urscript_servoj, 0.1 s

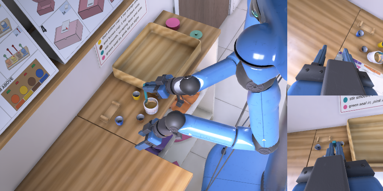R joints -47 -5 105 -55 -71 66, 493 -27 150, 85 -22 -47, -25 -97 0, 11. L joints 0 -17 122 0 -65 0, 471 215 118, 65 0 -76, 0 -100 0, 54. Torso joints 756. Base. Camera 139 1037 1554, 20 -57 -79, -97 -21 -10
servoj([-0.8186, -0.0846, 1.8343, -0.9592, -1.2310, 1.1537]) # right
rq_move(226) # right
servoj([-0.0013, -0.2975, 2.1279, 0.0014, -1.1266, 0.0001]) # left
rq_move(109) # left
set_torso([0.756])
set_base([0.000, 0.000, 0.0000])

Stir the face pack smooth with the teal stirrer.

servoj([-0.8688, -0.1479, 1.8953, -0.9823, -1.2700, 1.1863]) # right
rq_move(255) # right
servoj([0.0008, -0.2974, 2.1274, 0.0032, -1.1263, -0.0018]) # left
set_base([0.000, 0.000, 0.0002])
